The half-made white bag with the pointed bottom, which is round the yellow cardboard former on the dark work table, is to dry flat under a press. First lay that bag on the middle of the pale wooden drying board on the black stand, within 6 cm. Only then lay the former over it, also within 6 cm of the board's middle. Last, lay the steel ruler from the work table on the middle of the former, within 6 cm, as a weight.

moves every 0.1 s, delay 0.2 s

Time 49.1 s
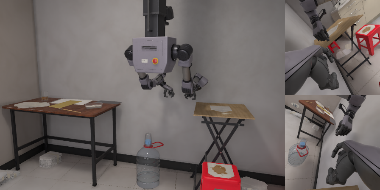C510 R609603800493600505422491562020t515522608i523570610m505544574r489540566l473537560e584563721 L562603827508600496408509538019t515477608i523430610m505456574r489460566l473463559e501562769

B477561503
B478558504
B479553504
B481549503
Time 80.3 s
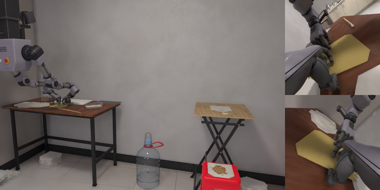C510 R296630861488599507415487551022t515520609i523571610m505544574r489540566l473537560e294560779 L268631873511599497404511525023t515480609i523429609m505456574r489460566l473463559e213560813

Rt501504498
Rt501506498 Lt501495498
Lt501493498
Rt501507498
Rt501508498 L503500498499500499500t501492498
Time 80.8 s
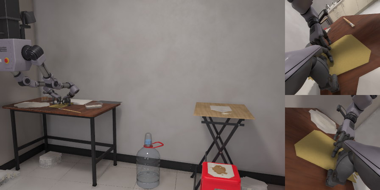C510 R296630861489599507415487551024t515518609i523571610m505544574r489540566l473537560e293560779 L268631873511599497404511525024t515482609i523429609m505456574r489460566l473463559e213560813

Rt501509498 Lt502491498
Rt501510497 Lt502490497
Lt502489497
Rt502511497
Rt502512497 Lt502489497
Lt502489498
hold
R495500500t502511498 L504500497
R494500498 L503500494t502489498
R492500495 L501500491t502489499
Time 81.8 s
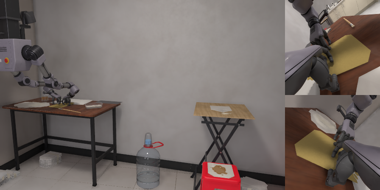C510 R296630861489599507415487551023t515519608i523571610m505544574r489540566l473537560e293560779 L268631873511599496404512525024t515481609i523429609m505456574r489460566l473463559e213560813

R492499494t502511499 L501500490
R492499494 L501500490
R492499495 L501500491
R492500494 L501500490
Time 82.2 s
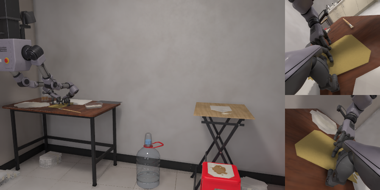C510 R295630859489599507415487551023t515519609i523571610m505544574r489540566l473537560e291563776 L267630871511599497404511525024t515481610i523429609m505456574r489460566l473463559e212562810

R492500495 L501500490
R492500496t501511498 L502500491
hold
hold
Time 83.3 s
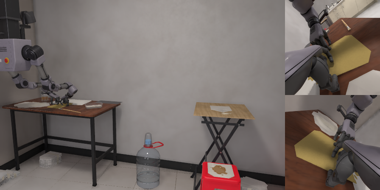C510 R294630856489599506415487551024t515518610i523571610m505544574r489540566l473537560e289565772 L266630867511599497404511525025t515482610i523429609m505456574r489460566l473463559e211565806

R497499508 L507500504
R497499508 L508500504
R498499508 L507499504
R498499508t501512497 L507499503
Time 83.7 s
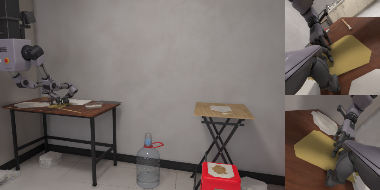C510 R294630858489599506415487551025t515517610i523571610m505544574r489540566l473537560e290563775 L267630870511599497404511525025t515482610i523429609m505456574r489460566l473463559e212563809

R497499508 L507499503t501489497
R497497507t501511497 L507498503
R496495505 L506496501t500489497
R495495503 L506494500
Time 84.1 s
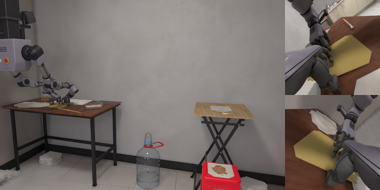C510 R295629860489599506415487551025t515517610i523571610m505544574r489540566l473537560e292561778 L268630872511599497404511525026t515483610i523429609m505456574r489460566l473463559e213561812

R495494503t501511498 L505493499
R495493503 L505492499
R495492503 L505492498
R495494502 L505494498t502489498
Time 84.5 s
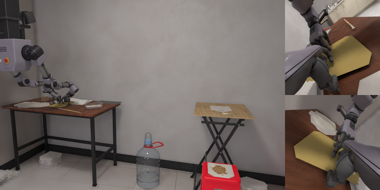C510 R295627861489599506415487551026t514517610i523571610m505544574r489540566l473537560e292561778 L268627872511599497404511525026t513483610i523429609m505456574r489460566l473463559e213561811

hold
Lt503489498
hold
Rt502512497
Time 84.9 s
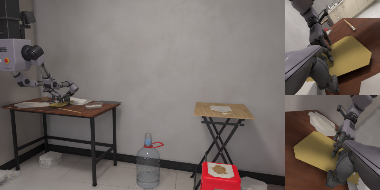C510 R295626861489599506415487551026t514516611i523571610m505544574r489540566l473537560e291562777 L269626872511599497404511525026t514484610i523429609m505456574r489460566l473463559e213561811

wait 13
Lt502488497
hold
hold
hold
hold
hold
hold
R495504502 L504504498
R496509501 L503508498
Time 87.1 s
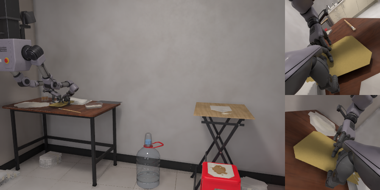C510 R295626861489599506415487551026t514516610i523571610m505544574r489540566l473537560e291562777 L269626872511599497404511525026t515484610i523429609m505456574r489460566l473463559e213561811

R499508500 L500507499
R503504499t502511498 L497504501t501488498
R506501498 L494501504
R508499497t502507498 L492498505
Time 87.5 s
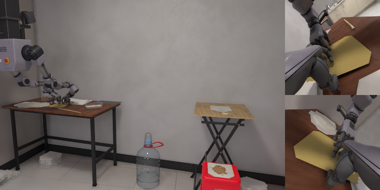C510 R296629860488599506415487551022t515520610i523571610m505544574r489540566l473537560e293561778 L268629872511599496404512525022t515480610i523429609m505456574r489460566l473463559e213561812

R507495497t501504499 L494494503t500496498
R506491497t500500499 L496491501t500500499
R505488498t499497500 L497489501t500504500
R503488498t499496500 L497489502t500505501
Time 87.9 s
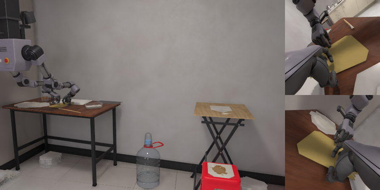C510 R299627859488599507415486551016t516527608i523571610m505544574r489540566l473537560e294562776 L265627874512599496404512525015t516473608i523429609m505456574r489460566l473463559e211562812

R503488499 L497488501
R504489499 L497488501
R504489499 L498489501
R503488499 L498489501
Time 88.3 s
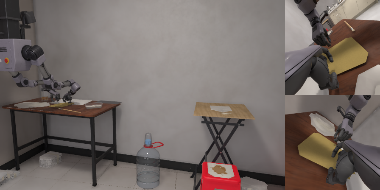C510 R301622859488599507415486551019t516523608i523571610m505544574r489540566l473537560e294563775 L264622874511599497404512525020t516477608i523429609m505456574r489460566l473463559e210563811

R503488498 L498488501
R503489498 L498489501
R504489499 L498489501
R504488499 L498489501
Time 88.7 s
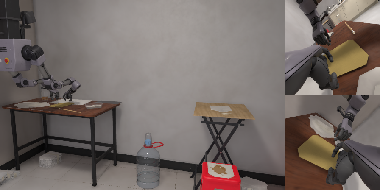C510 R302616858488599507415486551019t516523608i523571610m505544574r489540566l473537560e294564774 L263616874511599496404512525020t516477608i523429609m505456574r489460566l473463559e209563810

R504488499 L498488501
R503489498 L498488501
R503488498 L498488501
R503489499 L498490501
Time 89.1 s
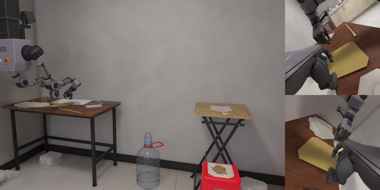C510 R304611857488599507415486551019t516523608i523571610m505544574r489540566l473537560e295564773 L262611875511599497404512525020t516477608i523429609m505456574r489460566l473463559e209563810

R502493500 L499494500
hold
hold
L500500500
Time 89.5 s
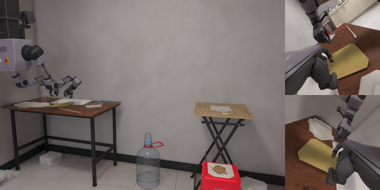C510 R305608857488599507415486551019t516523608i523571610m505544574r489540566l473537560e296564773 L261608875511599496404512525020t516477608i523429609m505456574r489460566l473463559e209563810

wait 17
Rt502500501i500501501
Rt519509504i501515506m500500511r500499504
Rt540530499i503538507m500521541r500504526l500500511
Rt545549485i506557494m500571547r498539552l497515535
Rt527560470i505549484m500602515r492592534l489556540
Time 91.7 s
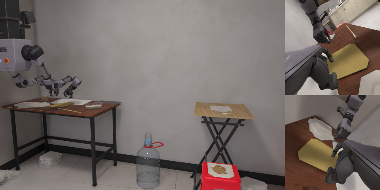C510 R304608857488599507415486551020t529527612i524581615m505543583r489539569l473537560e296564773 L261608875511599496404512525020t516477608i523429609m505456574r489460566l473463559e209563810

Rt499553467i503530482m500579487r491596500l483580513
Rm500535481r494561477
Rt490512493i500503498m500508494r498519486
Rt498497504i498483515m500486509r500500501
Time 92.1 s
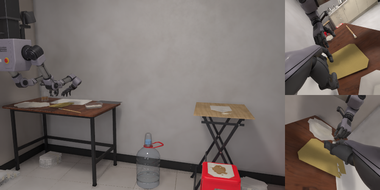C510 R304608857488599507415486551031t565596579i530640601m505644610r481634607l459605599e296564773 L261608875511599496404512525020t516477608i523429609m505456574r489460566l473463559e209563810

Rt496483511i495452529m500441518r503467519l503487509
Rt487469512i492422524m500407490r508418510l511449513
Rt474459505i493427508m500421456r508407468l515425485
Rt470460496i496455497m500461453r504440450l512441462
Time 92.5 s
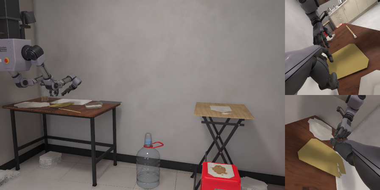C510 R304608857488599507415486551000t556592584i526608623m505604625r483619616l459608597e296564773 L261608875511599496404512525020t516477608i523429609m505456574r489460566l473463559e209563810

Rl504475461
Rt488486496m500499492
Rt493494496r500500494l500500493
R502502505500504500500t493496495 L493505498500496500500
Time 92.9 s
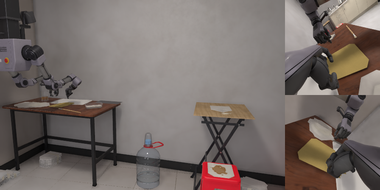C510 R304608857488599507415486551000t531549587i520540622m505544576r489540571l473537564e296564773 L261608875511599496404512525020t516477608i523429609m505456574r489460566l473463559e209563810

R506506517500515500500t494497496 L476516493500487502500
R510509527501525501500t494497495i501510504 L459525487499479503500
R512510530503528502500t494496496 L453525482499476502500
R515508531505529501500t494496496i501510504 L452520479500475501500
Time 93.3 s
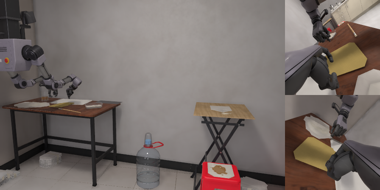C510 R306610862489599508424486564000t530547586i520538621m505544574r489540566l473538560e295563774 L255613873510599498401510512020t516477608i523429609m505456574r489460566l473463559e201570802

R518506530506528501500t494496496i501511504 L452513476501476500500
R519504529508528502500t494496496i501512505 L453506471501477499500
R520502527509528503500t495496496i501513505 L456497468501479498500
R517500522509523503500t495496496 L465493471501483498500
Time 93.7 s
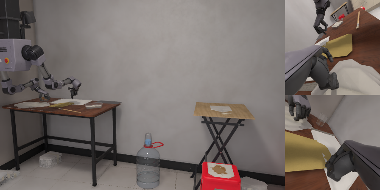C510 R313613876491598519458479588000t530545585i520537620m505544574r489540566l473538560e294563776 L233620863509600501404509475020t516477608i523429609m505456574r489460566l473463559e181578779

R509499512506512501500 L482495485501491498500
Rt498500497i500504501 L496499497
Rt498500499
Rt498501499i500503501
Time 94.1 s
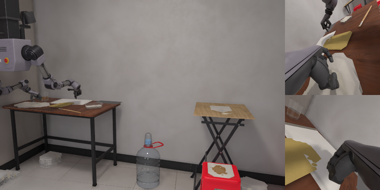C510 R319613884494595530483470594000t526541581i520546624m505544574r489540566l473538560e293562776 L221618854512599505411513456020t516477608i523429609m505456574r489460566l473463559e170578766

Ri500503501 L500500499 B500499501
Rt498501499 B501494505
Rt498501499 B503487511
Ri500502501 B505480518
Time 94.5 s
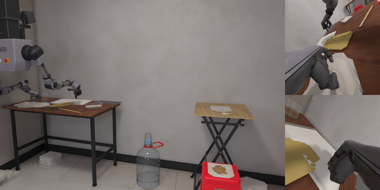C510 R319613884494595530482469593000t523542581i520546624m505544574r489540566l473538560e294563776 L221618854512599505411513456020t516477608i523429609m505456574r489460566l473463559e171578766

Rt499501499 B506473524
Rt499501500i500501500 B508466529
B510458535
Rt500501500 B511454540
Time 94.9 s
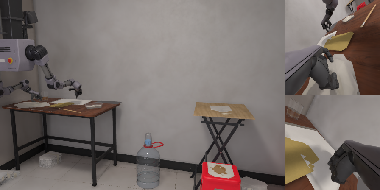C510 R320613888492595530477469592000t521543581i520547625m505544574r489540566l473538560e303563779 L224618851511599506414513451020t516477608i523429609m505456574r489460566l473463559e181578760

B512449545
B514444550
B516440553
B517437555
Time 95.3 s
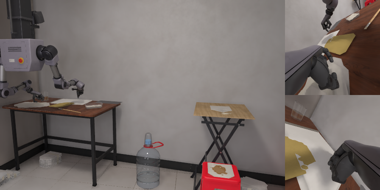C510 R321613895489595529465469588000t521544580i520547624m505544574r489540566l473538560e319563785 L231618847511599507421513440020t516477608i523429609m505456574r489460566l473463559e201578750

B517435557
B517434559
B518432561
B518433559
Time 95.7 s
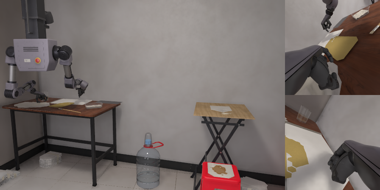C510 R322613906484595526450469581000t521544580i520547624m505544574r489540566l473538560e339563797 L242618842509599509432513428020t516477608i523429609m505456574r489460566l473463559e229578742

B518432559
B517434558
B517435557
B516439554
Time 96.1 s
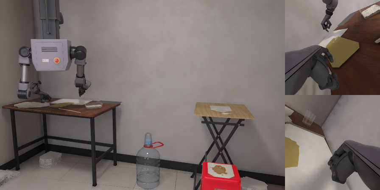C510 R321613917480595523436469571000t521544580i520547624m505544574r489540566l473538560e357563813 L253618840508599510447513416020t516477608i523429609m505456574r489460566l473463559e259578738

B514444550
B513448546
B512452542
B510458536
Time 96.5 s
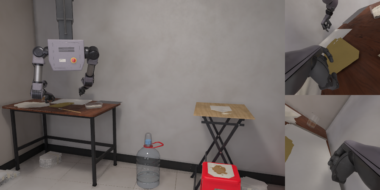C510 R318613926476595519426469559000t521544580i520547624m505544574r489540566l473538560e370562829 L264618839506599511461513409020t516477608i523429609m505456574r489460566l473463559e285578740

B508464532
B507471526
B505478519
B503485513
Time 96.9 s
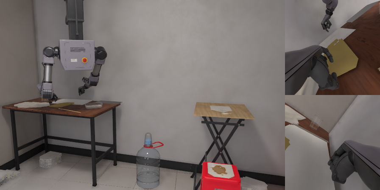C510 R316613932474595517420469551000t521544580i520547624m505544574r489540566l473538560e377563840 L271618840505599512471513405020t516477608i523429609m505456574r489460566l473463559e301578743

B501493507
hold
hold
hold
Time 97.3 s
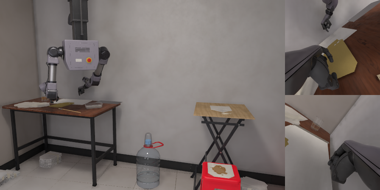C510 R314613934473595516418469548000t521544580i520547624m505544574r489540566l473538560e378563843 L273618840504599512474513404020t516477608i523429609m505456574r489460566l473463559e305578744

hold
R499511500 L499510501501500500500
R498522499 L497520502
R498524499500501500500 L497522502502500499500
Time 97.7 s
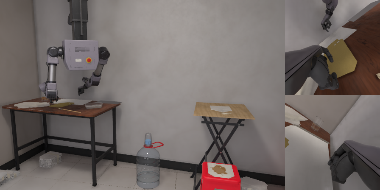C510 R314614934473595516418469548000t521544580i520547624m505544574r489540566l473538560e378562843 L273619840504599512474513404020t516477608i523429609m505456574r489460566l473463559e305578744

R498521500 L497520503
R498517499 L497516502
R498511500 L499510501501500500500
L500505500
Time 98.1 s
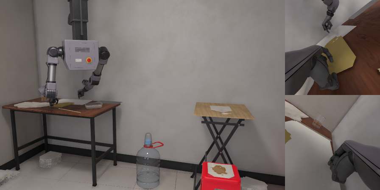C510 R313624933473595516419469549000t521544580i520547624m505544574r489540566l473538560e378560846 L271628841505599514474515405020t516477608i523429609m505456574r489460566l473463559e304578745

hold
hold
R500500500
hold
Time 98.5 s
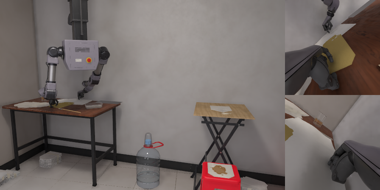C510 R313626933473595516419469549000t521544580i520547624m505544574r489540566l473538560e377560846 L271630841505599515474516405020t516477608i523429609m505456574r489460566l473463559e304578745

hold
R500502500
R500503500
R500503500
R500503500
R500503500
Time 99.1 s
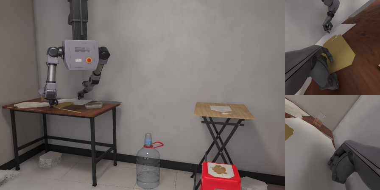C510 R313627933474595516419469549000t521544580i520547624m505544574r489540566l473538560e377559847 L271630841505599515474516405020t516477608i523429609m505456574r489460566l473463559e304578745

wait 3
R501502500
R501503500i500499500
hold
R501503499
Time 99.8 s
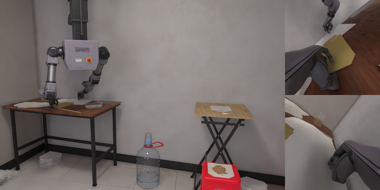C510 R313627933473595516419469549000t521544580i520547624m505544574r489540566l473538560e377559847 L271630841505599515474516405020t516477608i523429609m505456574r489460566l473463559e304578745

R501504499
Ri500501500
hold
Ri500502500 L500501500499500500500
Ri500501500 L500502501497501501500
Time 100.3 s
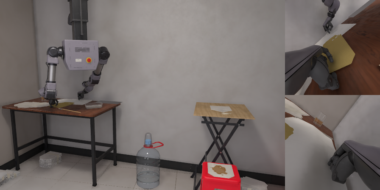C510 R312627933473595516419469549000t521544580i520546624m505544574r489540566l473538560e377559847 L271630841505599515474516405020t516477608i523429609m505456574r489460566l473463559e304578745

Ri500499500 L501502502496501501500
Ri500498499 L502502502497500501500
Ri500497499 L502501502
Ri500497498 L502501503499500500500
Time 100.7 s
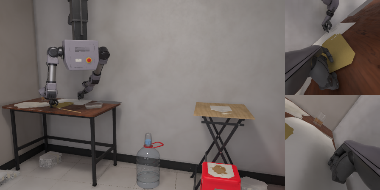C510 R312627933473595516419469549000t521544580i520546624m505544574r489540566l473538560e377559847 L271631842504599511473512404020t516477608i523429609m505456574r489460566l473463559e305578748

Ri500496498 L502500503
Ri500495498 L502500503
Ri500495498 L502500502
Ri500494497 L502499502
